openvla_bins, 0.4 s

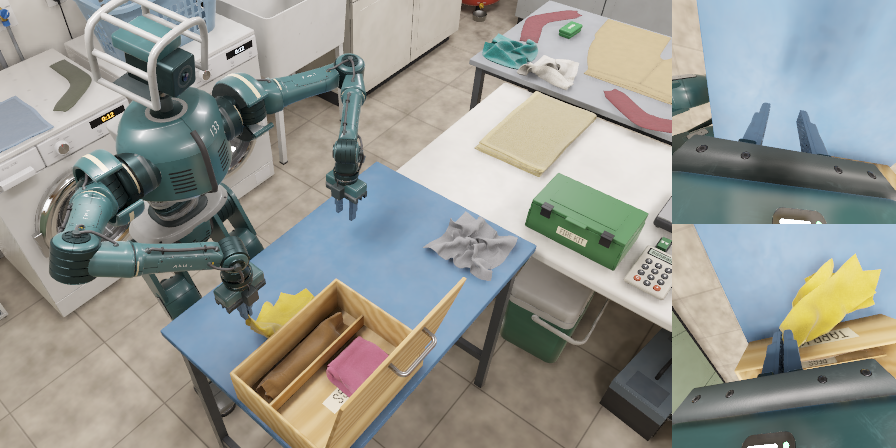R -211 207 1382, 3 69 73, 67 -55 49, 3. L 28 -34 1659, 0 73 68, 74 46 -49, 38. Base. Camera 2084, -4 -70 -72

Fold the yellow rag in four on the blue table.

127 135 126 126 129 127 13 128 128 128 128 128 128 89 128 128 128
